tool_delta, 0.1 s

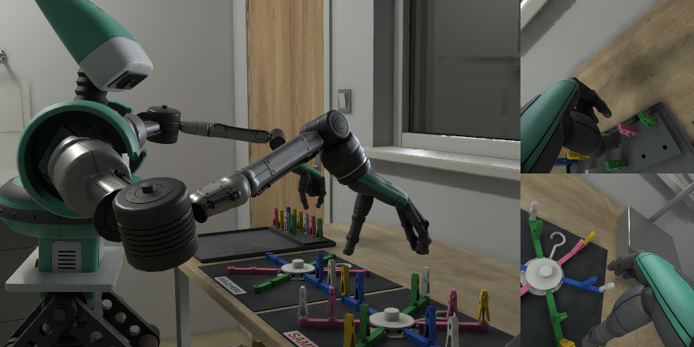R 200 254 996, 0 100 0, 99 0 14, 96, tips 15 -12 123, 21 106 124, 4 106 125, -13 107 122, -28 104 102. L 149 325 1792, 0 100 0, -90 0 -43, 13, tips 15 -27 125, 15 -67 125, 6 -43 74, -10 -40 66, -21 -39 60. Base. Camera 441, 0 13 99, 100 2 0

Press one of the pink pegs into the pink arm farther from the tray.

R500500500 L500500501500500500501t500500500i499500500m500500500r500500499l501500499 B500500500
